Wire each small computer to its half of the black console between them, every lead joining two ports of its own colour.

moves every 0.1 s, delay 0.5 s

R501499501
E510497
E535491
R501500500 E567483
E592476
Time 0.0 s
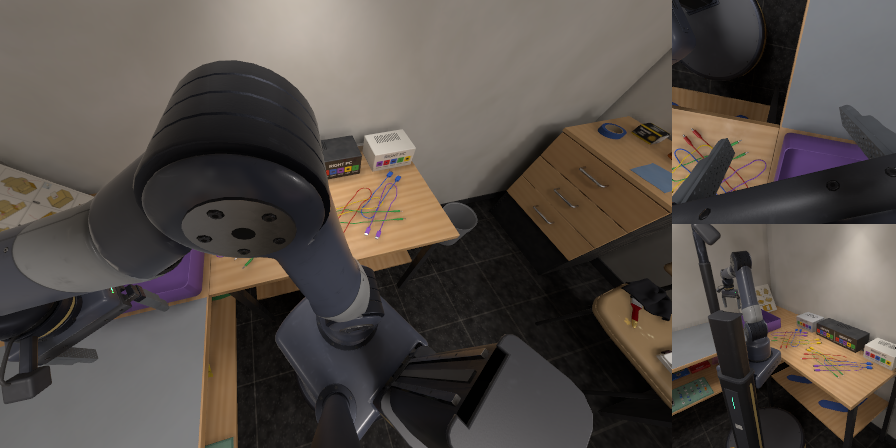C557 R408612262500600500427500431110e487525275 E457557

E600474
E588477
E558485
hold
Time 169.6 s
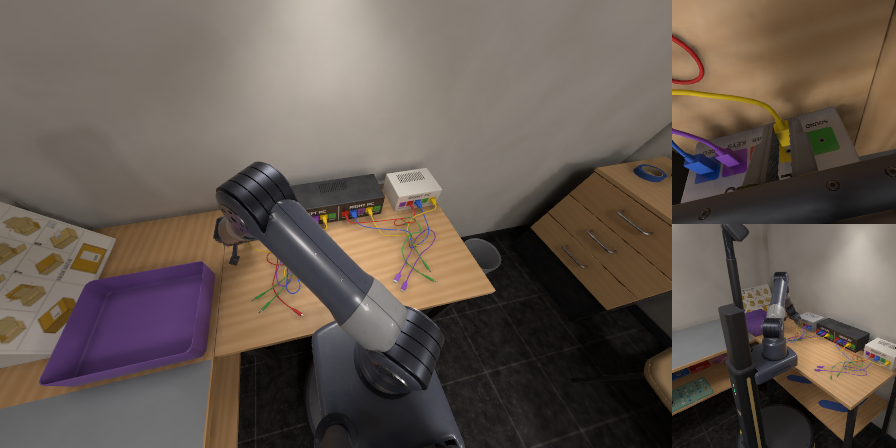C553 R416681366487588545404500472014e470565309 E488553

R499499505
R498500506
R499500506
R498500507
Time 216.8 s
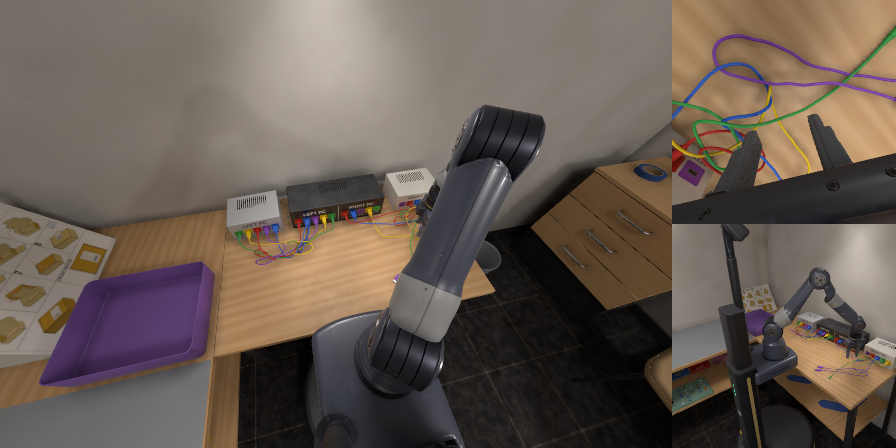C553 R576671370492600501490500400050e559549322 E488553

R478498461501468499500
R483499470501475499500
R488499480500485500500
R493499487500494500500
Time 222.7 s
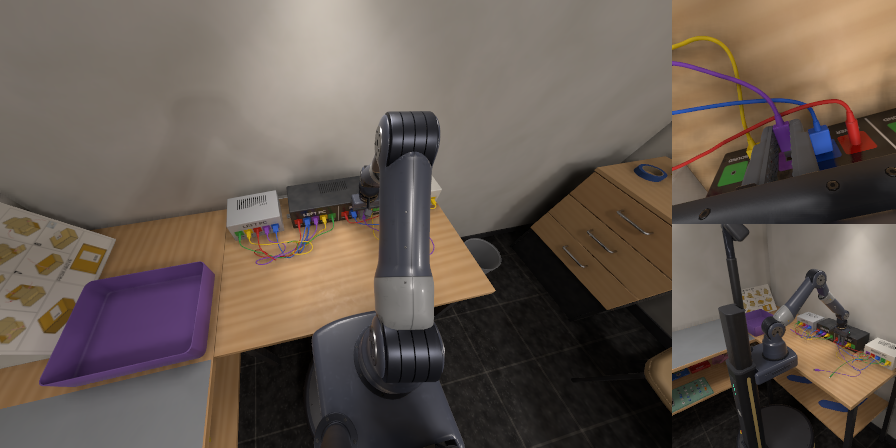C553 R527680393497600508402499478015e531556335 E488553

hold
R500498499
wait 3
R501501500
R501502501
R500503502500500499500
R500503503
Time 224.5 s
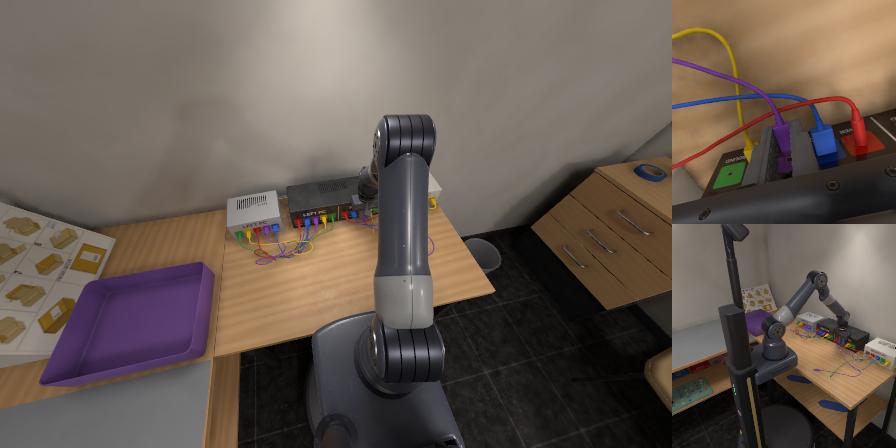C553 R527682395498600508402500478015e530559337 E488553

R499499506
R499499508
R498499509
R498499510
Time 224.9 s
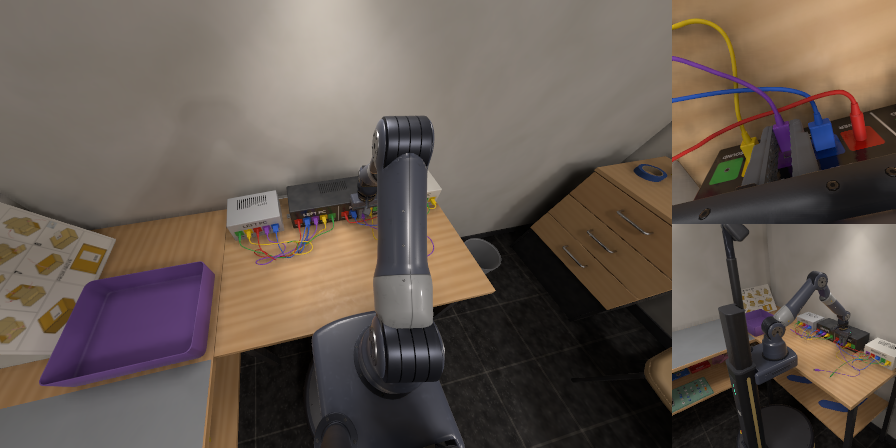C553 R527682397499600508402500478015e530560338 E488553

R498500509
R498500510
R498500512
R500500501501500500500
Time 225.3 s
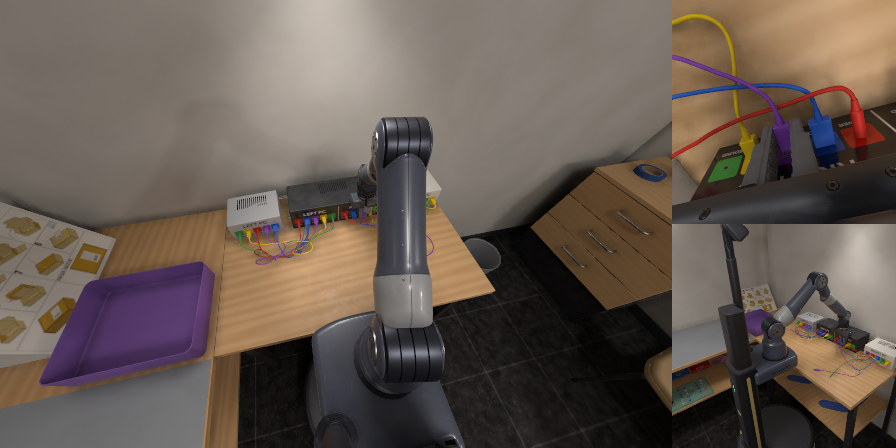C553 R527682398499600507402500478015e530560339 E488553

R500500501502500500500
hold
hold
hold
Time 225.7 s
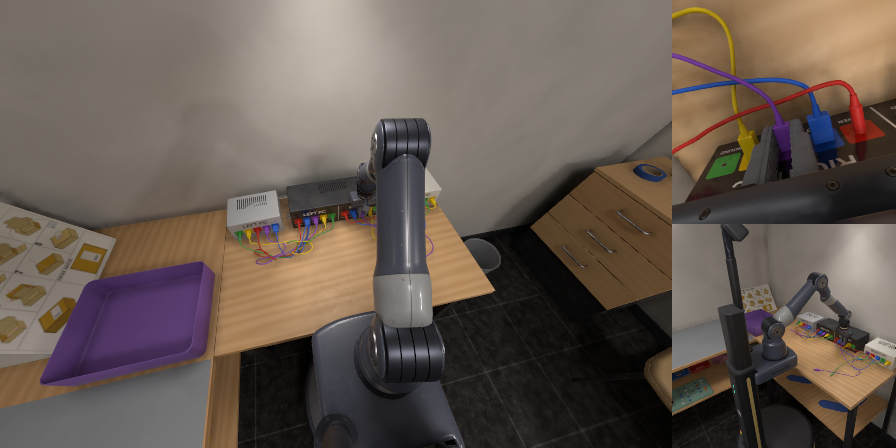C553 R526682399499600506402500478015e530561340 E488553

hold
R500499501503500501510
R500499500
hold
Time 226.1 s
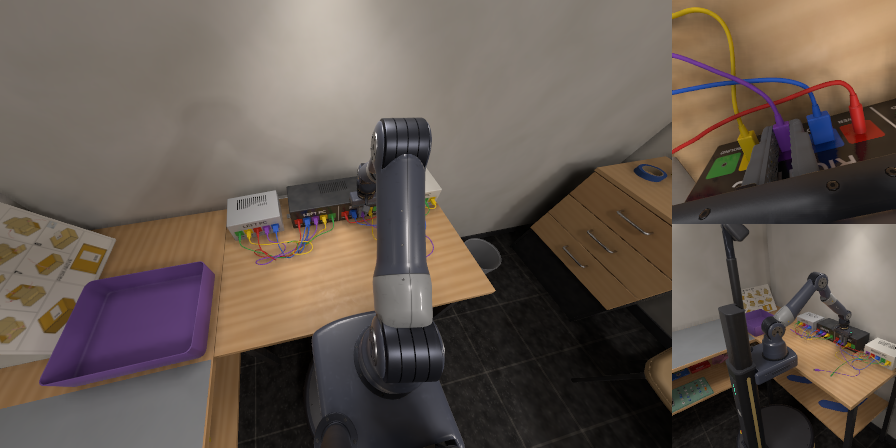C553 R527682399499600506402500478015e530561339 E488553

R501497498
R502488496500502500500
R503479492500507500518
R509477483499521500500
R516481474499535500500
R522488469499541500500
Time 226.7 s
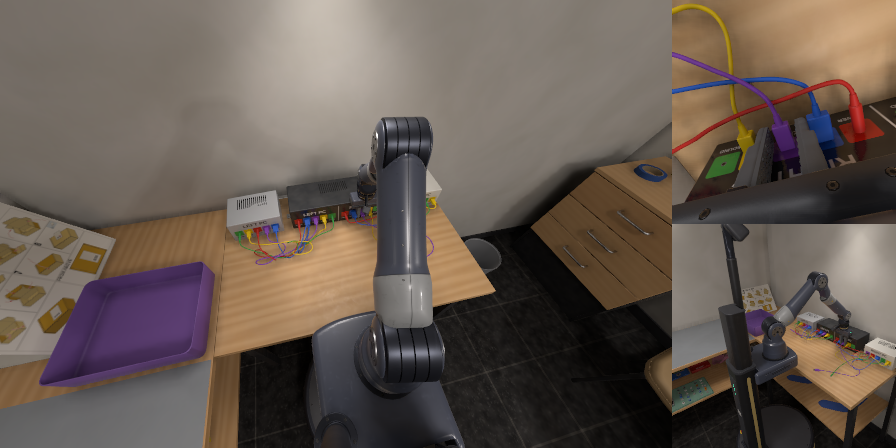C553 R527682399498600509402500478025e530560338 E488553

R525494469499542500500
R527497470499543500500
R528498470499542500500
R528498470500542501500
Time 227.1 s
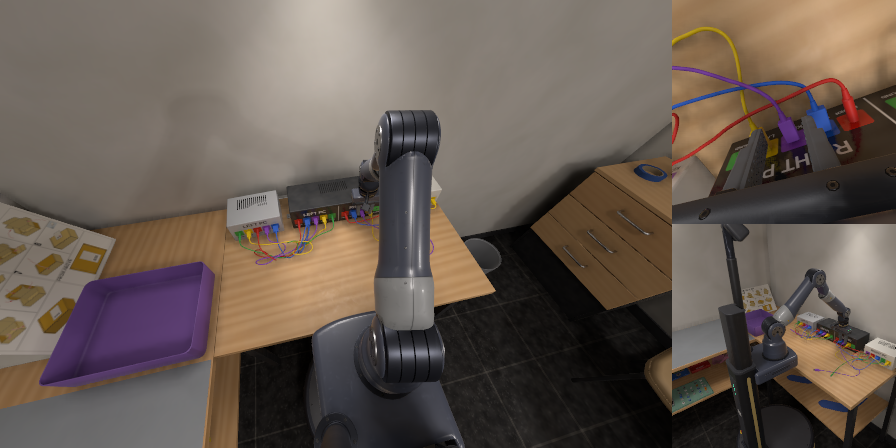C553 R529675395500600508400500494043e531554333 E488553

R527498470500542501500
R527498469499542501500
R526498470499541501500
R527498469500542500500
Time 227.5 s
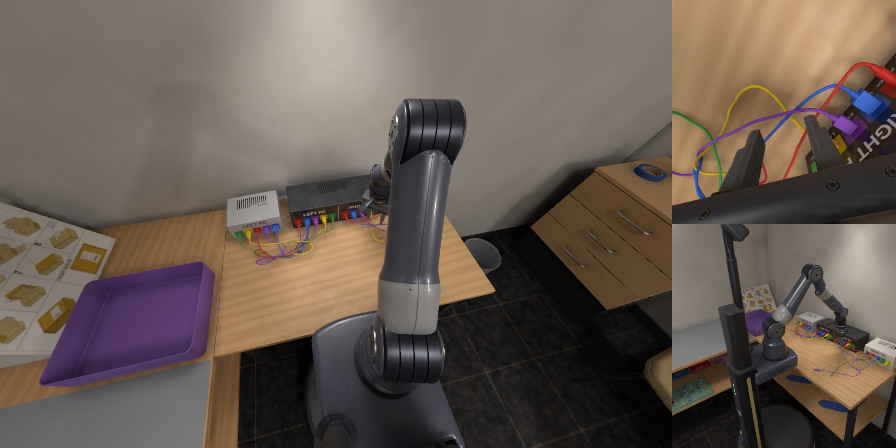C553 R539672382504600506416500555043e535547326 E488553

R527498470500542500500
R526498470500542501500
R527498470500542501500
R527498470500542500500
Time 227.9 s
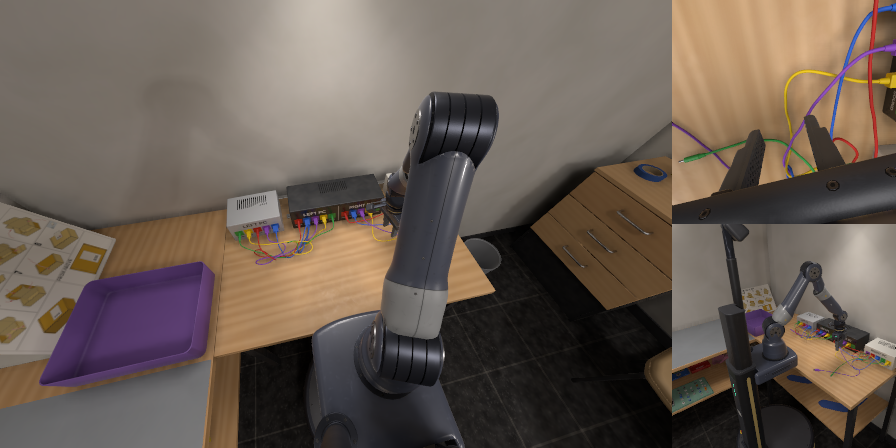C553 R551671369505600502466500594043e541543320 E488553

R525498472500541500500
R523498473500538500500
R521499477500532500500
R516499483500520500500
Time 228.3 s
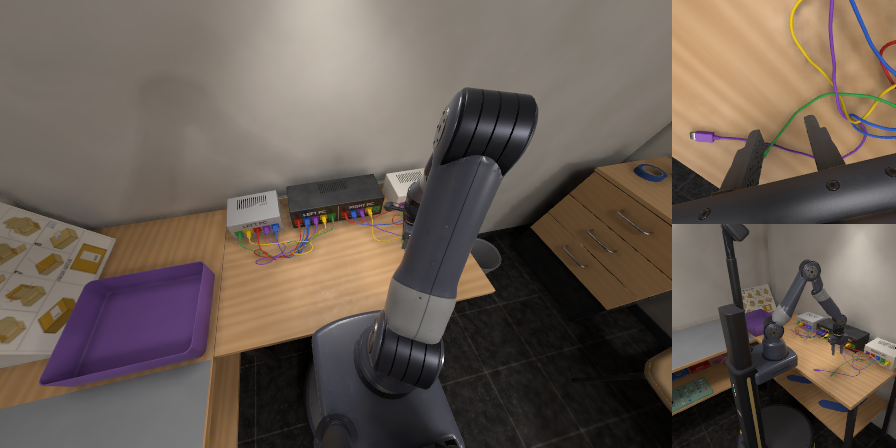C553 R563670356504600499529500596043e548540314 E488553

R510499488500509500500
R504499494500503499500
hold
hold
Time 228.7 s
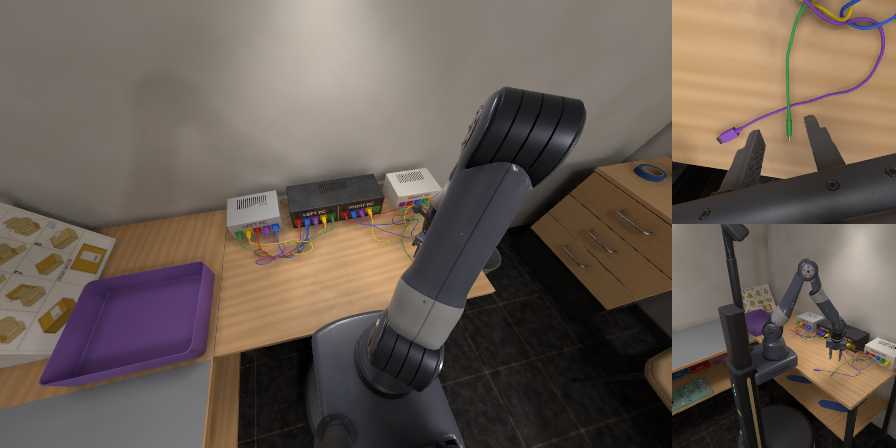C553 R574670344501600498579500561043e554538308 E488553

hold
hold
R500500500
hold
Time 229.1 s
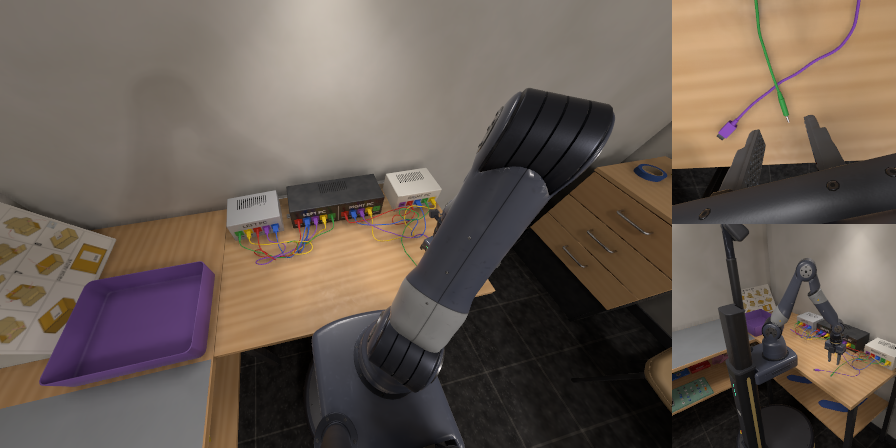C553 R579669338501600498590500544043e557537305 E488553

R500500500
hold
R500500500
hold
R500509499501500501476
R500525498
R500536497501500501500
R500538497502500501500
R500532498
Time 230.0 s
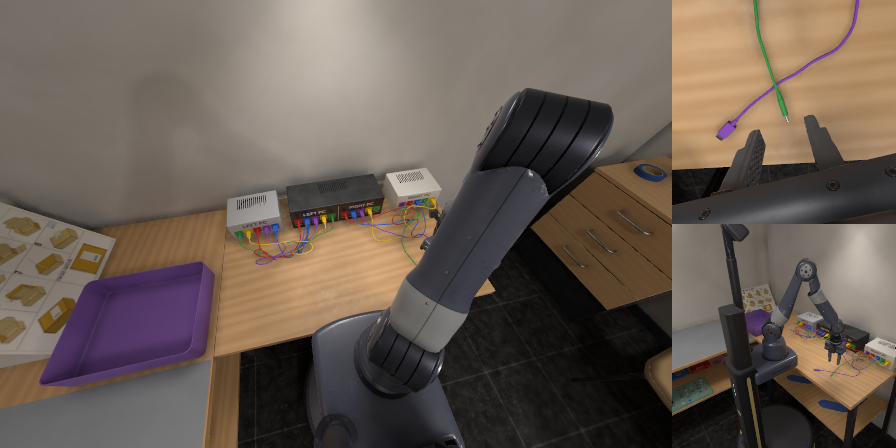C553 R579670339502600498590500544043e557537305 E488553

R500525499
R499517499
R499510499
R500505500
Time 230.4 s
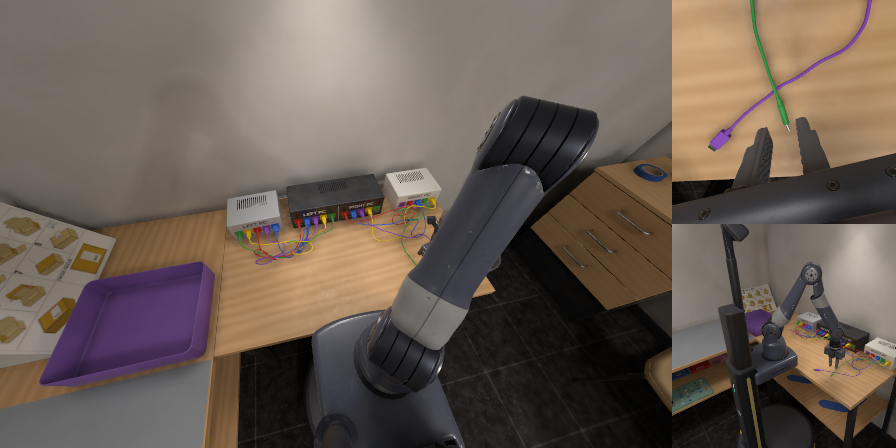C553 R579679338500600499590500544022e562543312 E488553

hold
R500501500500501500481
hold
hold
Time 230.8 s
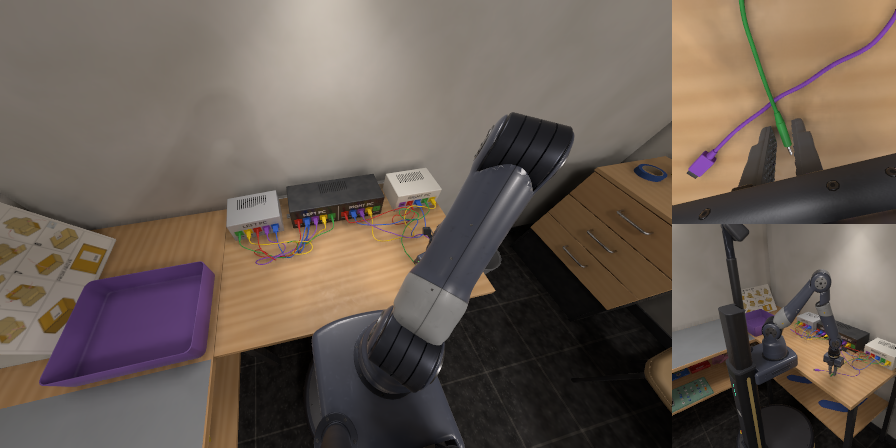C553 R579691337500600500590500544019e568551319 E488553

hold
hold
hold
R498490501500499500500
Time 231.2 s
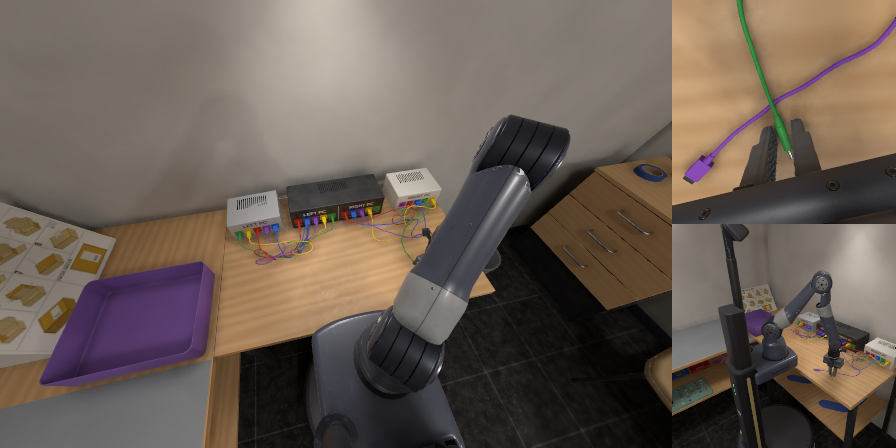C553 R580692338500600500590500544013e568552320 E488553

R496479504500496500500
R495472507500482500500
R494470510500467500500
R491473515499461500500
R488477520499460500500
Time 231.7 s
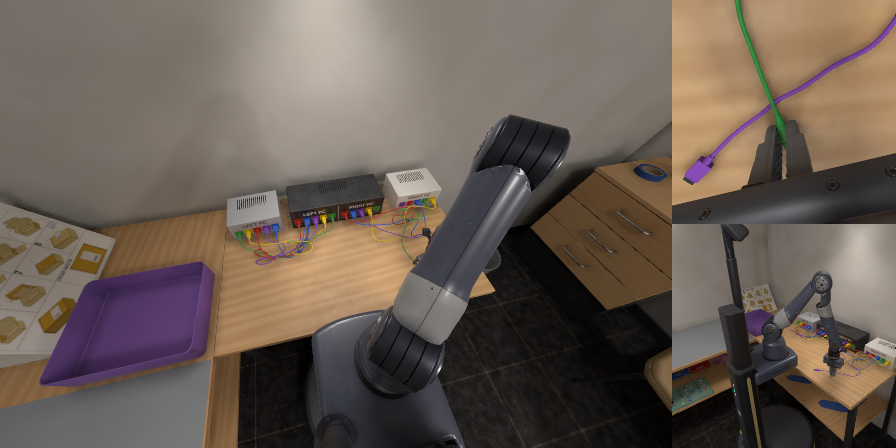C553 R579692338500600500590500543008e568552320 E488553

R486485523500460500500
R484491526500460500500
R483497528500460500500
R483499529500459500500
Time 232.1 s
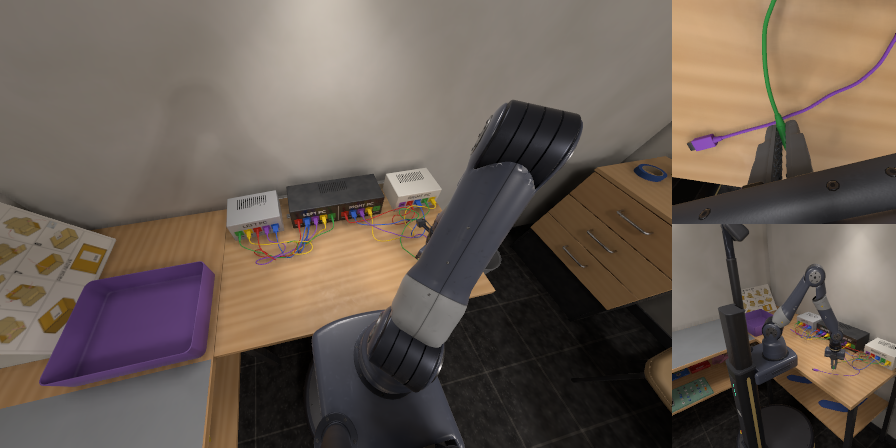C553 R577680342500600500570500571008e562544314 E488553

R483500528500461500500
R483500528500460500500
R483500527500460500500
R483500527500461500500
